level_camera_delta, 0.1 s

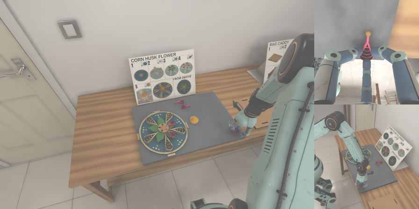R 436 704 419, 0 100 -1, 98 0 -21, 20, tips 0 -18 146, 15 9 147, -16 10 146. Base. Camera 755, 0 76 65, 100 0 0

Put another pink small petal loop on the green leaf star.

R471467496500505500485t500508496i489493494m511494494 B500500500
